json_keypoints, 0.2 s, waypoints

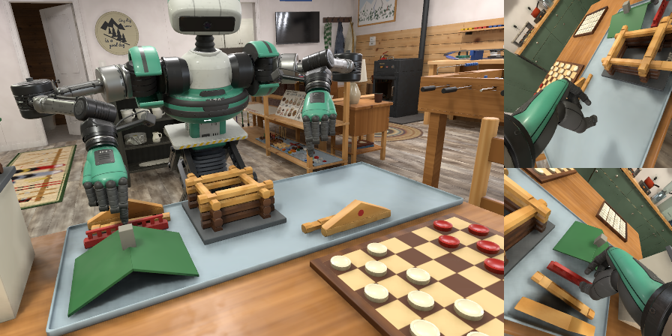R 563 -339 59, 0 0 -100, 100 -1 0, 8, tips 15 30 124, 15 63 126, 6 44 74, -10 40 66, -21 39 59. L 570 99 124, 0 -1 -100, -83 56 0, 13, tips 15 -27 125, 16 -66 126, 6 -43 74, -10 -40 66, -21 -39 60. Base. Camera 1216 -326 340, -88 36 -32, 40 91 -6
{"right": {"points": [562.5, -339.6, 178.8, 548.6, -339.1, 58.8, 576.8, -339.3, 58.9], "thumb": [15.2, 30.3, 124.1], "index": [15.1, 63.4, 125.7], "middle": [6.4, 43.6, 74.1], "ring": [-9.6, 39.8, 66.0], "little": [-21.1, 39.2, 59.4]}, "left": {"points": [570.6, 100.2, 243.9, 556.9, 108.4, 123.9, 584.0, 90.0, 124.0], "thumb": [15.3, -26.9, 124.5], "index": [15.5, -66.3, 125.7], "middle": [5.8, -43.1, 74.1], "ring": [-10.1, -40.3, 66.0], "little": [-21.1, -39.3, 59.6]}, "base": [0.0, 0.0, 0.000]}

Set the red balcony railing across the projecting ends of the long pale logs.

{"right": {"points": [563.0, -339.4, 179.2, 549.2, -338.9, 59.2, 577.3, -339.1, 59.2], "thumb": [15.4, 30.2, 124.2], "index": [15.8, 63.5, 125.5], "middle": [6.3, 43.8, 73.8], "ring": [-9.7, 39.9, 66.0], "little": [-20.9, 39.3, 59.3]}, "left": {"points": [572.5, 105.0, 241.2, 558.8, 113.6, 121.1, 585.9, 94.7, 121.2], "thumb": [15.5, -27.1, 124.6], "index": [15.3, -66.6, 126.1], "middle": [5.7, -43.1, 74.3], "ring": [-10.1, -40.1, 65.9], "little": [-21.5, -39.3, 58.9]}, "base": [0.2, -0.1, 0.000]}
